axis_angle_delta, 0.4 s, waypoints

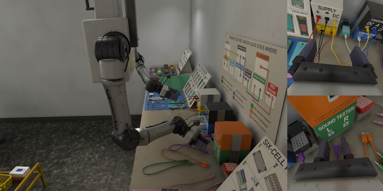R 442 -120 46, 79 -43 -44, -48 -88 0, 33. L 325 277 167, 90 -1 -43, -1 -100 0, 94. Base. Camera 219 -995 681, -8 93 -37, 100 6 -6

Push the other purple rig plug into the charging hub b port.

right position: 0.0 0.1 -2.3; rotation: 0.35 0.88 0.32 0.5; gripper: 2.5
left position: 0.0 0.0 0.0; rotation: 0.85 -0.37 0.37 0.2
base: 0.0 0.1 0.0
